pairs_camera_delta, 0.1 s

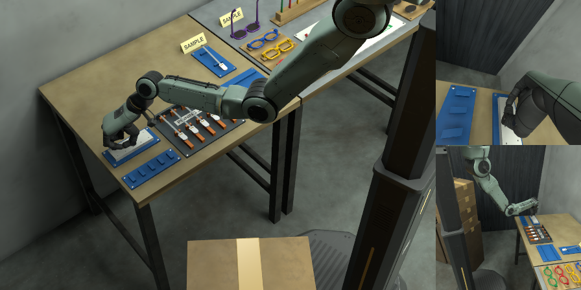R -303 8 1726, 4 65 76, -99 14 -7, 0, tips 22 47 128, 25 62 130, 8 53 78, -13 50 70. Base. Camera 1324, -5 -66 -75

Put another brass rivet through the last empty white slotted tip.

position x=+42 y=-19 z=+14 rotation rx=-0.2 ry=+0.1 rz=-0.1 thumb thumb_x=+1 thumb_y=+3 thumb_z=-1 index index_x=+0 index_y=-3 index_z=-2 middle middle_x=+0 middle_y=+0 middle_z=+0 ring ring_x=-1 ring_y=+1 ring_z=-1
